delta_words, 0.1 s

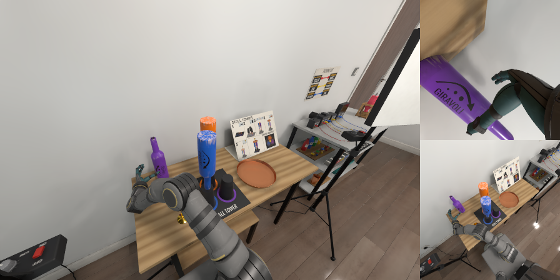R -329 570 551, 40 0 91, -91 0 40, 81, tips 13 -16 100, 18 95 101, 3 96 102. Base. Camera 706, 0 56 83, 100 0 0

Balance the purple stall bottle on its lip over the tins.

R right 4 away 10t500500500i500500500m500500500
